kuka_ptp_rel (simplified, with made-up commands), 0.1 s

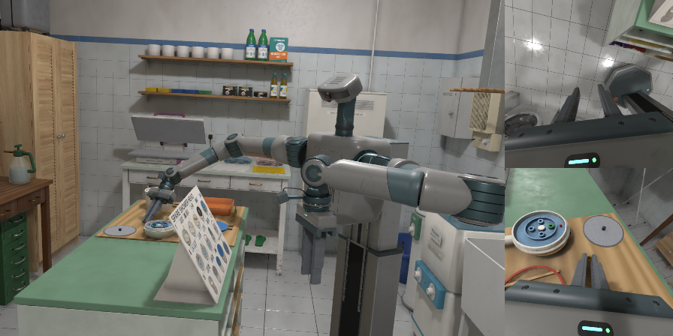R joints 77 82 -108 69 -24 43 -87, 589 -661 30, 59 42 -69, 58 -82 -1, 11. L joints 108 75 -100 129 -82 93 -136, 437 393 200, 0 0 -100, -17 -99 0, 44. Torso joints 734. Base. Camera 1033 1199 640, -45 -87 -18, -89 45 5

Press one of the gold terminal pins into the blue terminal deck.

R: GRIP(0.0)
